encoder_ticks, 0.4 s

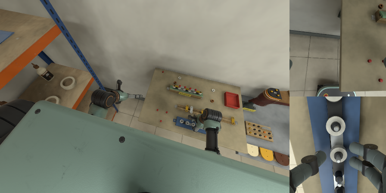R joints -7 6 96 6 -86 1, 386 -269 902, 4 0 -100, 100 0 4, 32, tips 0 -25 146, 12 24 147, -12 24 147. L joints -28 4 138 12 -72 96, 393 204 1095, 60 -17 -78, -2 -98 20, 126, tips 0 75 145, 12 -74 147, -12 -74 147. Torso joints 945. Base. Camera 113 18 1687, 44 13 -89, 29 -96 0
1967,2112,3138,2112,1068,2057,32,0,-25,146,12,24,147,-12,24,147,1727,2091,3622,2185,1226,3140,126,0,75,145,12,-74,147,-12,-74,147,945,0,0,2048

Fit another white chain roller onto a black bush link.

1998,2161,3168,2161,1006,2068,31,0,-25,146,12,24,147,-12,23,147,1729,2088,3621,2183,1224,3138,126,0,75,145,12,-74,147,-12,-74,147,945,0,0,2048
